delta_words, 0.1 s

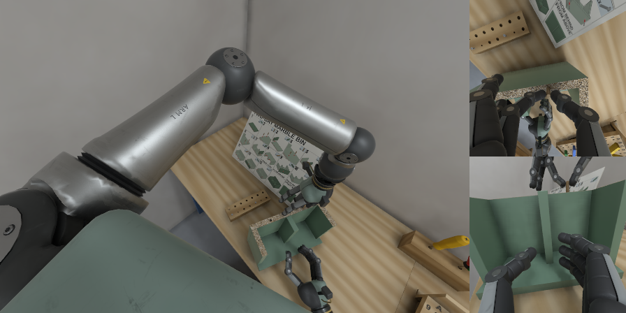R 218 693 125, -26 -2 97, 97 2 26, 36, tips 0 -28 145, 23 25 147, 0 26 147, -23 26 146. L 243 567 253, -1 100 0, 100 1 8, 6, tips 0 13 145, 23 -78 145, 0 -10 146, -23 -78 145. Base. Camera 775, 0 77 64, 100 0 0

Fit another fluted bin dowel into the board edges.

R right 0 open 1t500500501i500500500m500500500r500501500 L left 3 up 11 open 2t500502500i500499499m500498500r500499500 B500500500
